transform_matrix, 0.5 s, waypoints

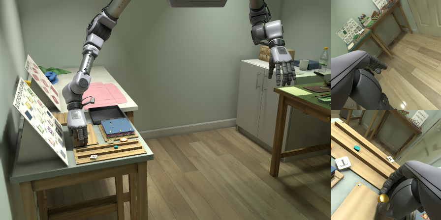R 234 -505 15, 0 1 -100, 96 27 1, 14, tips 15 32 124, 22 61 125, 5 60 125, -11 40 60, -27 38 54. L 217 314 266, 0 0 -100, -100 0 0, 96, tips 15 12 123, 26 -105 124, 5 -106 125, -16 -106 122, -40 -102 103. Base. Camera 1489 -252 595, -94 7 -33, 8 100 0
right matrix: -0.272 0.962 0.004 0.234 0.962 0.272 0.007 -0.505 0.006 0.006 -1.000 0.015; gripper: 0.014; thumb: 0.015 0.032 0.124; index: 0.022 0.061 0.125; middle: 0.005 0.060 0.125; ring: -0.011 0.040 0.060; little: -0.027 0.038 0.054
left matrix: 0.000 -1.000 0.000 0.217 -1.000 0.000 0.000 0.314 0.000 0.000 -1.000 0.266; gripper: 0.096; thumb: 0.015 0.012 0.123; index: 0.026 -0.105 0.124; middle: 0.005 -0.106 0.125; ring: -0.016 -0.106 0.122; little: -0.040 -0.102 0.103
base: 0.000 0.000 0.000

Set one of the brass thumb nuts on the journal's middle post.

right matrix: -0.263 0.965 -0.004 0.234 0.965 0.263 0.014 -0.505 0.015 0.000 -1.000 0.024; gripper: 0.000; thumb: 0.016 0.041 0.122; index: 0.021 0.057 0.123; middle: 0.005 0.055 0.123; ring: -0.012 0.042 0.056; little: -0.027 0.039 0.052
left matrix: 0.000 -1.000 0.000 0.217 -1.000 0.000 0.001 0.314 -0.001 0.000 -1.000 0.266
